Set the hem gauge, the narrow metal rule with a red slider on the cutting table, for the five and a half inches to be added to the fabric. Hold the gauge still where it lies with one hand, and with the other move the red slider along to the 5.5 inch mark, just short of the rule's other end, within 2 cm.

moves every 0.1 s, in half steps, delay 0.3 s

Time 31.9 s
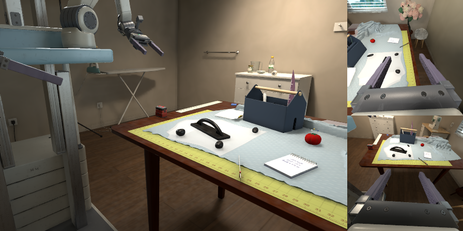C516 R433521385571541557563500422080e379423362 L481507499557547432426492433080e434408520

hold
R500502500 L500502500
R500508500e500510500 L500508500e500510500
R500520500e500520500 L500520500e500520500
R500532500e499532502 L500532500e498532499
R500544500e499544502 L500544500e498544499
R500554500e500554500 L500554500e500554500
R500564500e502564497 L500564500e503562507
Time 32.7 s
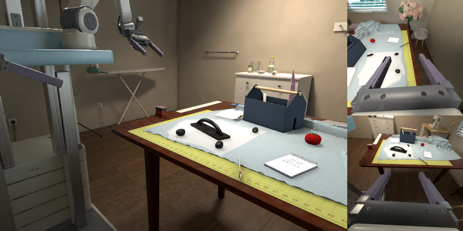C516 R433523385571541557563500422080e379424362 L481508499557547432426492433080e434409520

R500568500e504568493 L500568500e504566509
R500566500e503564495 L500566500e503564507
R500564500e502564497 L500564500e501562506
R500562500e501562498 L500562500e501560503
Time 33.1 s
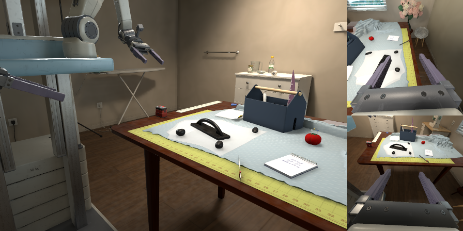C516 R433531385571541557563500422080e379432362 L481517499557547432426492433080e434417520

R500558500e500558500 L500558500e500558500
R500558500e500558500 L500558500e500558500
R500554500e499556502 L500556500e499556497
R500558500e500558500 L500558500e500558500
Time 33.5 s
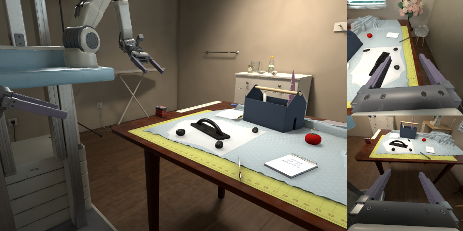C516 R433542385571541557563500422080e380442361 L481527499557547432426492433080e434427521

R500556500e499556502 L500556500e498556499
R500558500e500558500 L500558500e500558500
R500556500e500556500 L500556500e498558499
R500558500e500558500 L500558500e500558500
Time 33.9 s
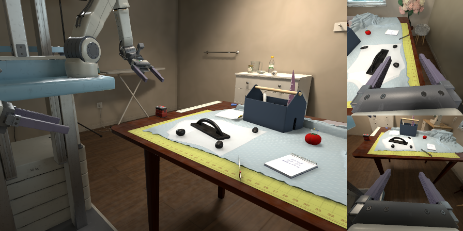C516 R433550385571541557563500422080e380451361 L481536499557547432426492433080e434436521

R500556500e499556502 L500556500e498556499
R500558500e500558500 L500556500e498558499
R500558500e500558500 L500558500e498558499
R500560500e500560500 L500560500e500560500
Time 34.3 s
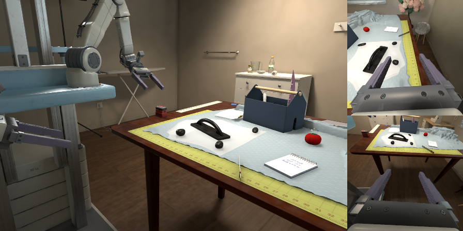C516 R433559385571541557563500422080e380460361 L481545499557547432426492433080e434445521

R500558500e499558502 L500558500e498560499
R500560500e500560500 L500560500e500560500
R500558500e500558500 L500558500e498558499
R500558500e500558500 L500558500e500558500
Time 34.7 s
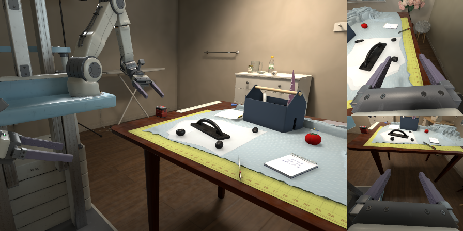C516 R433569385571541557563500422080e380469361 L481554499557547432426492433080e434454521

R500558500e500558500 L500558500e500558500
R500554500e499554502 L500554500e498556496
R500548500e496550507 L500548500e495552492
R498536499e495538509 L499536502e495542490
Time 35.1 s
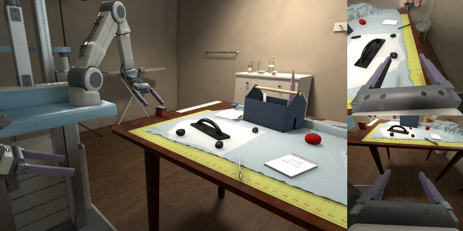C516 R433578385571541557563500422080e380478361 L481563499557547432426492433080e434463521

R498524499e496526507 L499524502e495528492
hold
R499506502 L500506500
hold
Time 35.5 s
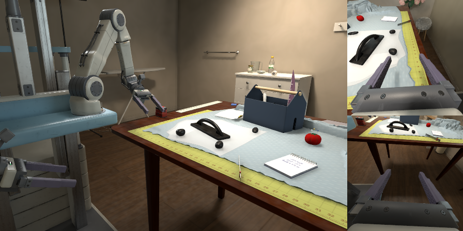C516 R433585385571541557562500422080e380486362 L481571499557547432426492433080e434471520

hold
hold
hold
R516496501500502500500 L510500487502504501500
R534492502500506500500 L524498473504510500500
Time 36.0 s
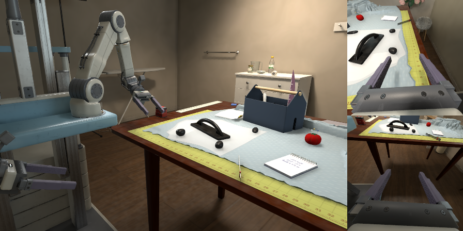C516 R433586385571541557562500422080e379488362 L481572499557547432426492433080e434473520

R562484506499510502500 L546494448507518500500
R586478509499512502500 L566492428510524499500
R607472510498514503500 L581492411510530499500
R619468510498514503490 L590492400510532499494
R626468512498516503500 L595492396510532499500
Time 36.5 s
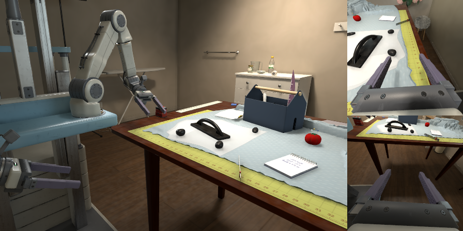C516 R437585385572542555561500421080e381487364 L484571496554548431424493436080e436473517

R628468513499516502486 L597492393512530500490
R630470514499518502500 L596492390512530500500
R630470514499516502486 L596494390512530500492
R631472513499516502500 L596494390510532499500
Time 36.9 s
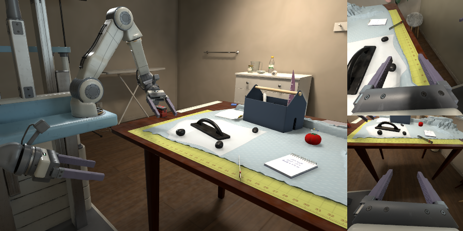C516 R454581386575544550555501416070e388484373 L497570482542552426414496449074e446472507

R631474513499516502487 L598496391510532499491
R631478513499516502500 L596500390510532499500
R631480513499518502486 L596502390510530499492
R631484513499518502500 L593506391512530500500
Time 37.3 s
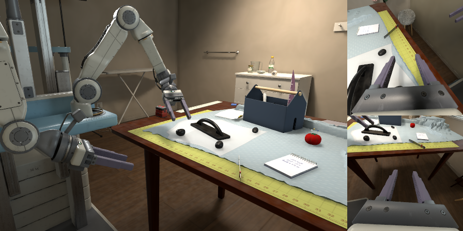C516 R475576388578545543548501412042e394484382 L512569465529557423407499464057e455473497

R630488514499516502485 L592508390512530500491
R632492515499516502500 L590512389512530500500
R632498515498516503500 L588516388510530499500
R632508515498516503500 L585522385510532499500
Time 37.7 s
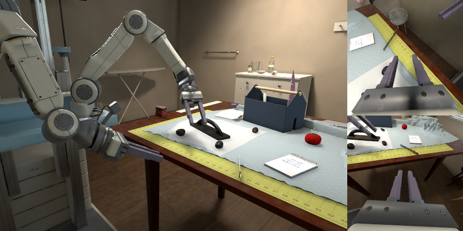C516 R495573390581546536540501408015e401487388 L527569448515561423402500481040e465479488

R628516513498516503500 L581530388511532497500
R618526511499518502500 L570538395511532497500
R602532509497518501500 L556544405511530497500
R582536508497516501500 L538548423510528499500
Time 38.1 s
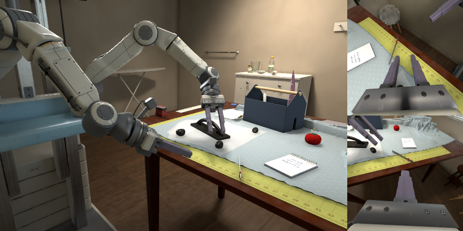C516 R516572393583548529532501405000e410494393 L541571430502566425400500498031e477490478

R562538506497514501500 L523548439508526498500
R543534503499512502500 L511540460507520500500
R528526503 L503530476506514499500
R516516501 L498518487503508499500
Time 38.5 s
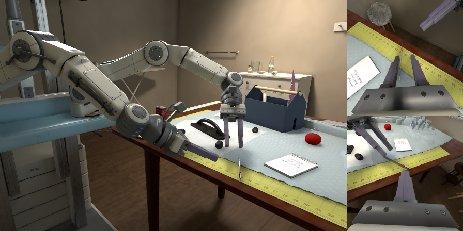C516 R533577394584549521524501403000e418506397 L550578415490571430401500515031e488508469

hold
hold
hold
hold
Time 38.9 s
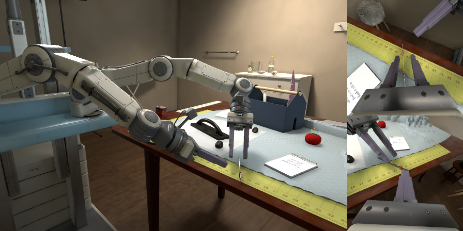C516 R538581395585550516519501402000e422513398 L551583409483573434403500524031e492520465

R507502500 L503500483
R516504501 L505502465503500499500
R527508502 L503516453506500499500
R533510504 L499530452508500498500
R537510504499502497500 L499540464508498498500
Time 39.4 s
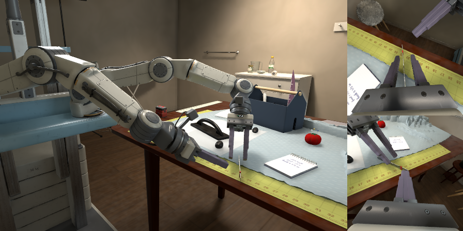C516 R539582395585550516518500402000e422514398 L551584409483573434403500525031e492521464

R538514503 L498542477508498498491
R537514504 L499534490
R536516503 L500524496504498498492
R529516502
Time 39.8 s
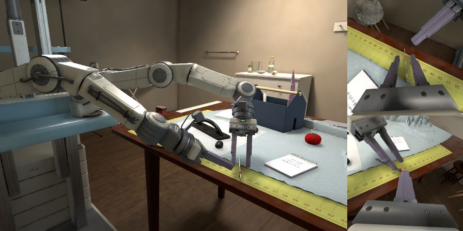C516 R543583395585550516518500402000e424520399 L551587402484576437403500525031e492525460

R522516502 L500508500501500498492
R514514499
R509510501 L500502500500500500497
R504514500
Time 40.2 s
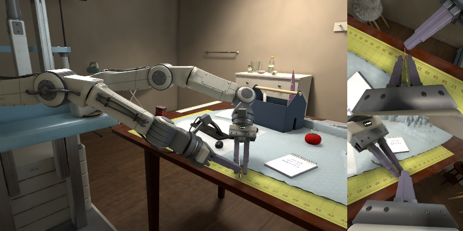C516 R549586396586549515518500402000e427529399 L551592401485577438403500524014e492526458

R502516501
R502520501 L500502500502500501508
R502518501
R500514500
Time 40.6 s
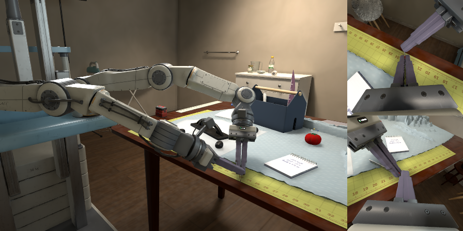C516 R551587396586549515518500402000e427534400 L551592401485577438403500524003e492526458

R497514501500500500500
hold
R497512501
hold
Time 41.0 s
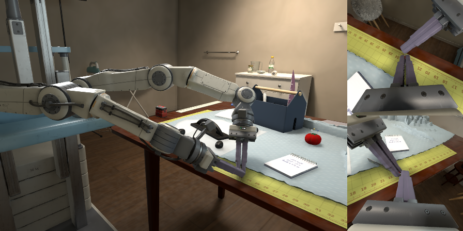C516 R551589396586549515518500402000e427537400 L551592401485578439403500524004e492527458

hold
hold
hold
R497514501 L500500507
